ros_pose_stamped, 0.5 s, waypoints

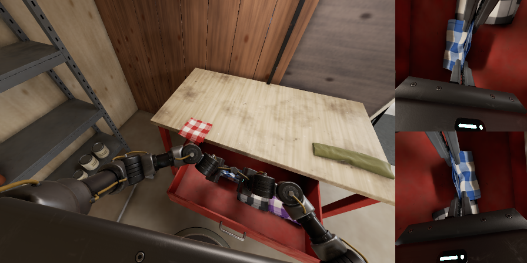R 450 -123 733, 43 29 -85, 90 -19 39, 5. L 468 -43 734, 31 -35 -89, -90 20 -39, 4. Base. Camera 126 14 1458, 63 12 -77, 18 -98 0
right_pose: {position: {x: 0.4501, y: -0.1234, z: 0.7331}, orientation: {x: 0.725, y: 0.634, z: 0.268, w: 0.033}}
right_gripper: {position: 0.0046}
left_pose: {position: {x: 0.4676, y: -0.0425, z: 0.7338}, orientation: {x: -0.588, y: 0.773, z: -0.237, w: 0.018}}
left_gripper: {position: 0.0043}
base: {forward: 0.0000, left: 0.0000, turn_left: 0.000}

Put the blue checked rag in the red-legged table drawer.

right_pose: {position: {x: 0.4256, y: -0.1186, z: 0.7078}, orientation: {x: 0.739, y: 0.634, z: 0.228, w: -0.018}}
right_gripper: {position: 0.0027}
left_pose: {position: {x: 0.4436, y: -0.0374, z: 0.7084}, orientation: {x: -0.602, y: 0.775, z: -0.191, w: -0.022}}
left_gripper: {position: 0.0025}
